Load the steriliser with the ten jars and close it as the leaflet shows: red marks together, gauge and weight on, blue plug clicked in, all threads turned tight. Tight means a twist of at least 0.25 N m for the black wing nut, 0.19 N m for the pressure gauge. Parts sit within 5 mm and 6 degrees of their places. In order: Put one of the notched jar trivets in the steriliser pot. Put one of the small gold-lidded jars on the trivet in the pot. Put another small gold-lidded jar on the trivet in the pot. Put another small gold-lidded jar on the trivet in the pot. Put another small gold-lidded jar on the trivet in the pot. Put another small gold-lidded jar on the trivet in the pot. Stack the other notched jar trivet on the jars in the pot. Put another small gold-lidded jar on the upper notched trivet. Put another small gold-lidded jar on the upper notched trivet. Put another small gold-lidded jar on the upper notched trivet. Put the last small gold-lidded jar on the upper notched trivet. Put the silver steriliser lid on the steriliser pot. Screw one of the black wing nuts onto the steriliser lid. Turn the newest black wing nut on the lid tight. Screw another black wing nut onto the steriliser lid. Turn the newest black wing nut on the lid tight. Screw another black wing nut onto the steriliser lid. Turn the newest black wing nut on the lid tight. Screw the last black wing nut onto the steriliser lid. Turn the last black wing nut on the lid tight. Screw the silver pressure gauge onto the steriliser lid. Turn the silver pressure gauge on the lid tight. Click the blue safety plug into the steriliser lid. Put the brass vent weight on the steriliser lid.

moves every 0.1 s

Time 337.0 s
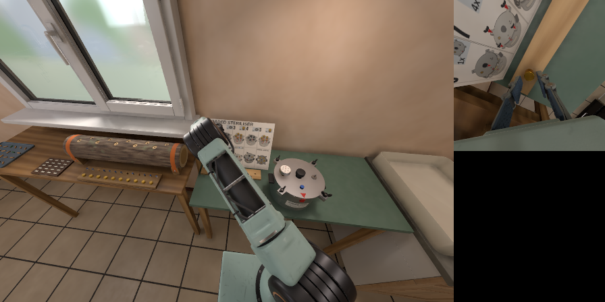C545 R472678398501600500561499421039e481562324

R500515500
R501513499
R500510500
hold
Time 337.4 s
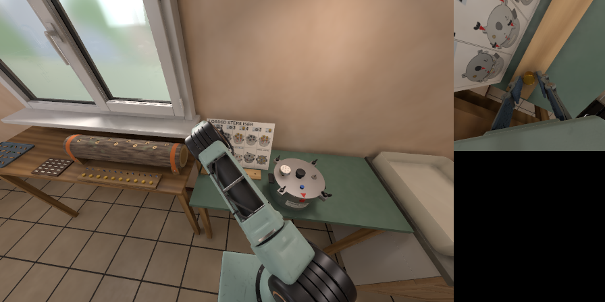C545 R472683398501600500561499421039e481565325

hold
R500499500500500500478
R500500500
hold
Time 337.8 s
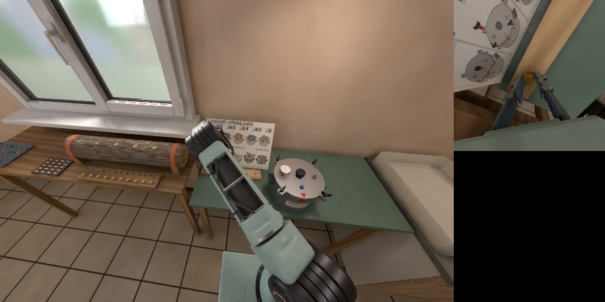C545 R472683398501600500561499421027e482566325

hold
hold
hold
hold
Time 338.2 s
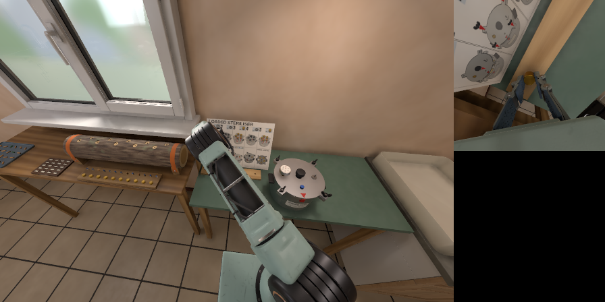C545 R472683398501600500561499421027e482566325

hold
R500489500
R501476499
R505461499
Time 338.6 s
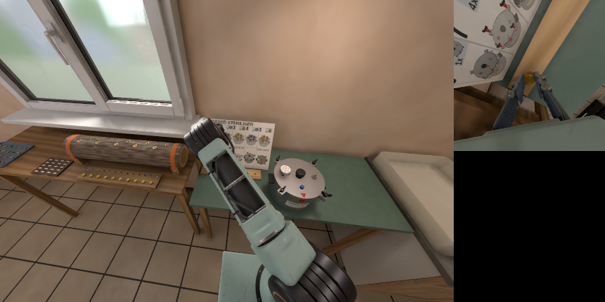C545 R472676398501600500561500421027e482562324

R510452497
R519451495
R528455492
R537463489
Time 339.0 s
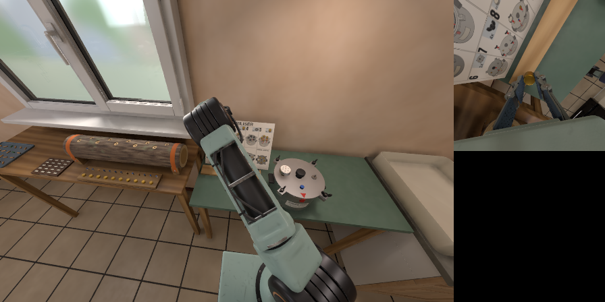C545 R482656395500600500561500421027e486546319

R543470488e515470489
R547478487
R549484486
R551486486
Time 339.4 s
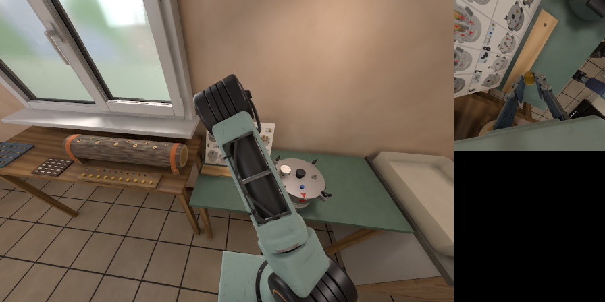C545 R503647389500600500561500421027e494533315

R551487486
R551487485
R551486485
R551486486
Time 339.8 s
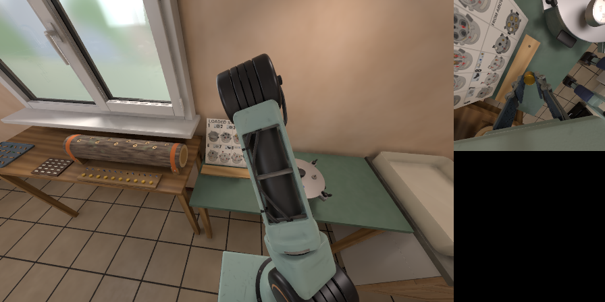C545 R526641383500600500561500421027e504524312

R550487486e520489496
R550487486e519490496
R551486486e521490496
R551486486e522491497
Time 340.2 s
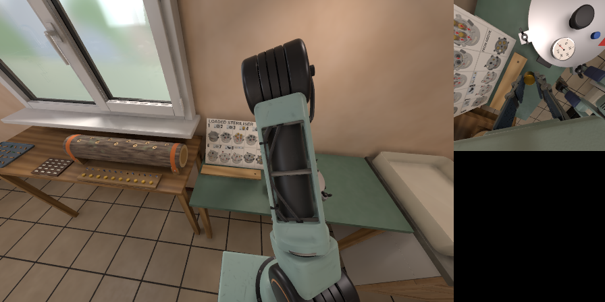C545 R548635377500600500561500421027e514519310

R551486485e522493497
R550487486
R550487486
R551486486
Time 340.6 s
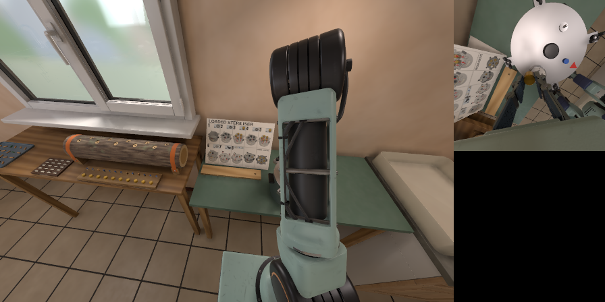C545 R570629371500600499561500421027e524516309

R551486485
R551487485
R551489486
R550499487
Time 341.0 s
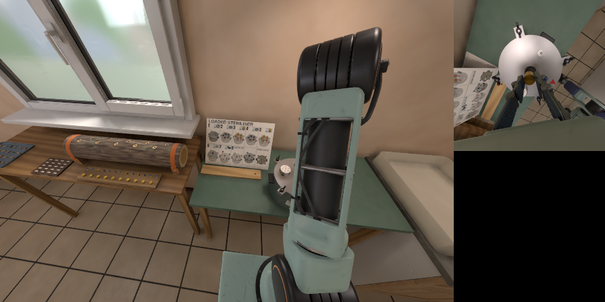C545 R593624364500600499561500421027e535516309

R546511487
R534527490e518515515
R520536494
R509533498
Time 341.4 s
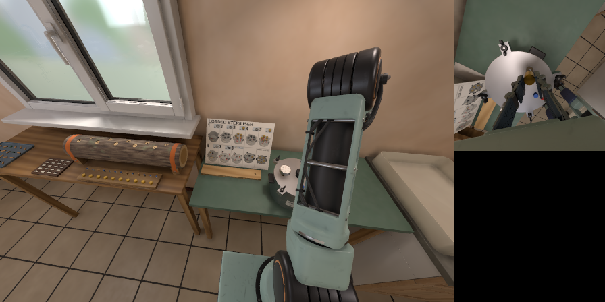C545 R606637361500600499561499421027e544522315

R502521500
R500509499
R499502500
R499500500
